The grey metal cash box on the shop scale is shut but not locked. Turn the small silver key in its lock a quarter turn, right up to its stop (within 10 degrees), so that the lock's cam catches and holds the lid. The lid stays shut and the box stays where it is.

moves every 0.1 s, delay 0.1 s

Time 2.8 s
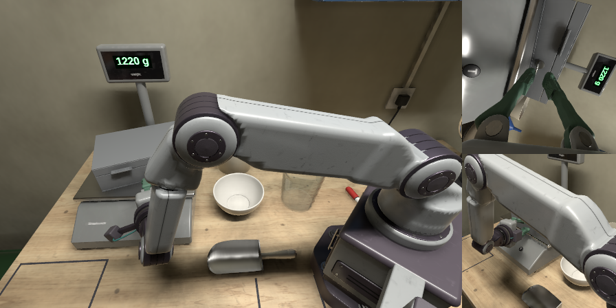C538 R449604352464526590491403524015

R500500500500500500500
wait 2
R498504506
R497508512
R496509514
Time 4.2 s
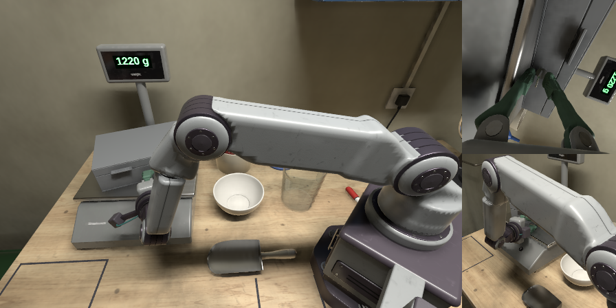C538 R445608363464526590491403524015

hold
hold
R500500500
hold
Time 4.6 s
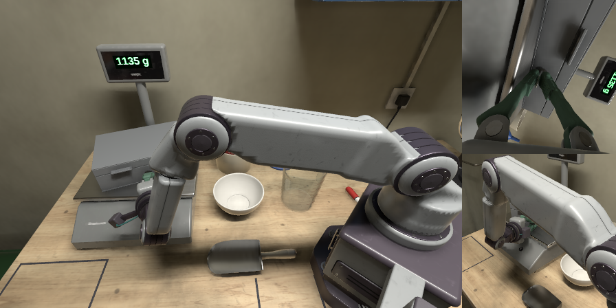C538 R445608363464526590490403524003

hold
R500500500497502508500
R500500500493505517500
R500500500489508526500
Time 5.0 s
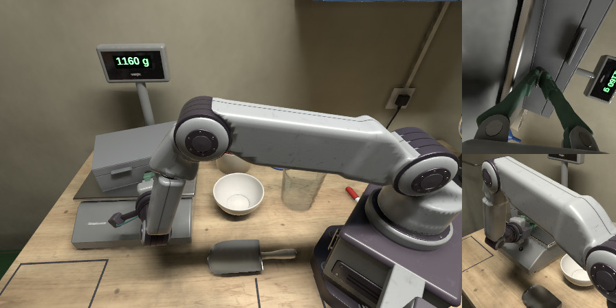C538 R445608363463525590495403525002

R500500500486510533500
R500500500484512538500
R500500500482513541500
R500500500482512542500
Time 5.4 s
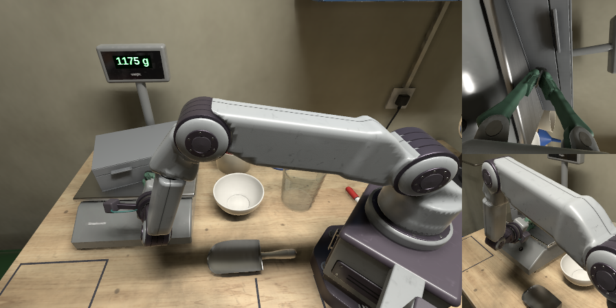C538 R445608363464525590544419540002

R500500500483512541500
R500500500485511536500
R500500500487509530500
R500500500490506523500
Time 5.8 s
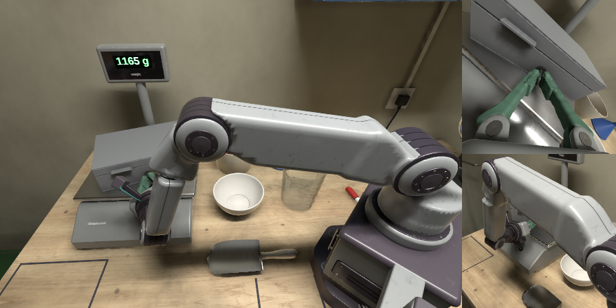C538 R445608363464525590586470542002

R500500500493504516500
R500500499495503511500
R500500499497502507500
hold
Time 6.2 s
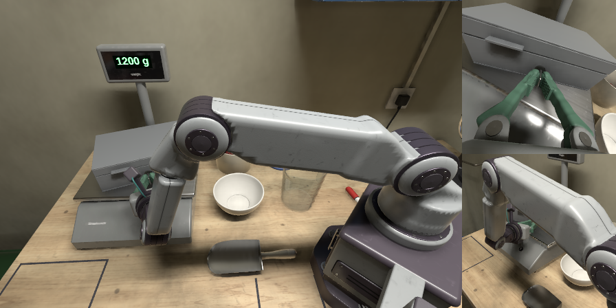C538 R445608363464526590593500537002

hold
R500500500499501501510
hold
hold
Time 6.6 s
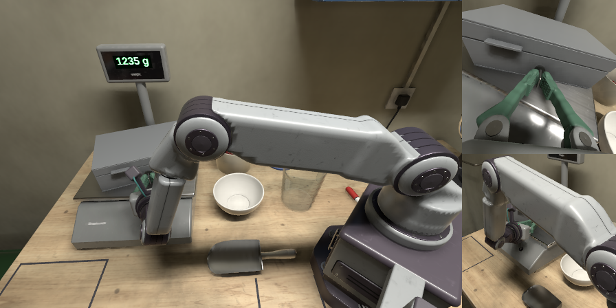C538 R445608363464526590593502536010

hold
R501500498500500500509
R504499491
R507496482500500500515
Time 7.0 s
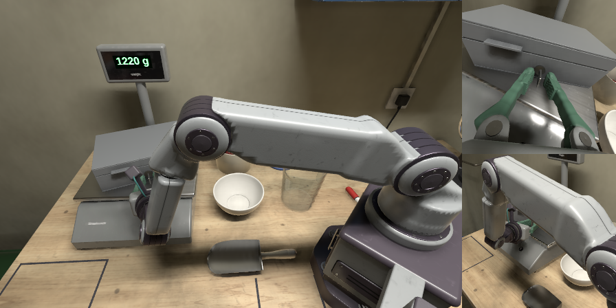C538 R446608363464526590593503536025

R511491472
R514485466500500500515
R514479466
R513476469
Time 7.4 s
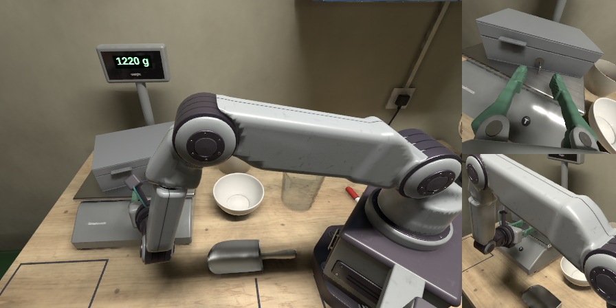C538 R450604351464526590593503537049

R509478477
R506483487
R503491494
hold
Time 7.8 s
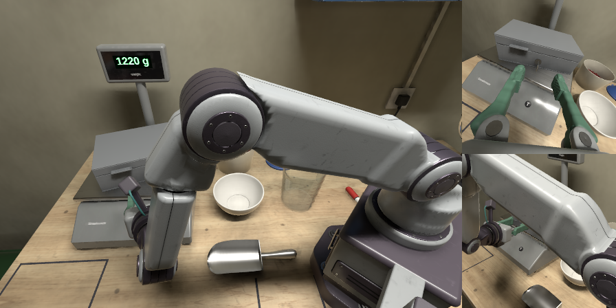C538 R454595341464526590593503537050

hold
hold
hold
hold
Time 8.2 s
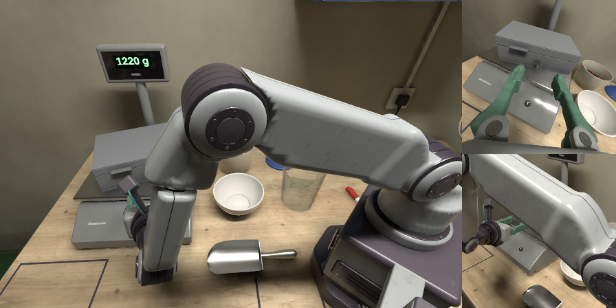C538 R455594341464526590593503536050

hold
hold
hold
hold
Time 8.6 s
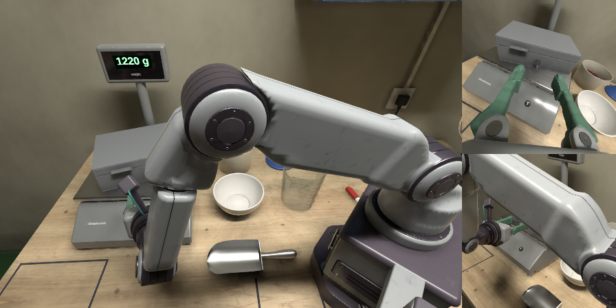C538 R455594341464526590593503536050

done
